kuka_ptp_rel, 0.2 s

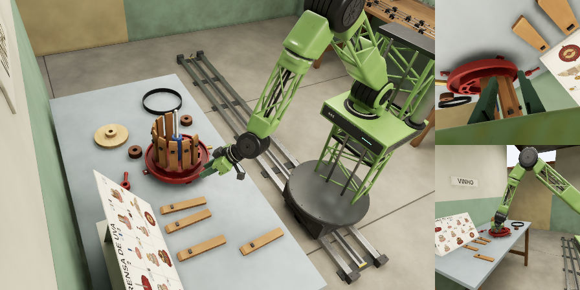R joints -4 43 114 75 -30 -23, 899 -57 899, 48 -45 -75, 77 63 12, 39. Torso joints 638. Base. Camera 1348 597 1819, -44 -57 -70, -83 56 7

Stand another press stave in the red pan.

PTP_REL {A1 0.63, A2 -0.24, A3 -0.23, A4 -7.67, A5 5.15, A6 5.23}
GRIP(40.0)
